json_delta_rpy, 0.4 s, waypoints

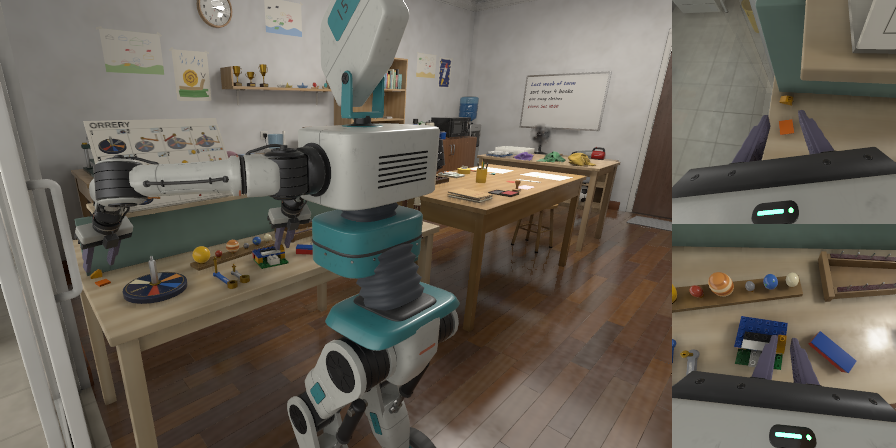R 438 13 55, 51 -10 -85, -19 -98 0, 24. L 627 529 66, 57 14 -81, 22 -97 -1, 54. Base. Camera -613 667 517, 72 -62 -30, -65 -76 0

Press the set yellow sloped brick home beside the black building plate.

{"right": {"position": {"x": -1.8, "y": 0.1, "z": 22.8}, "rotation": {"roll": -0.2, "pitch": 0.4, "yaw": 0.2}, "grip": 0.00}, "left": {"position": {"x": 0.0, "y": 0.0, "z": -0.3}}, "base": {"forward": -0.1, "left": 0.0, "turn_left": 0.0}}
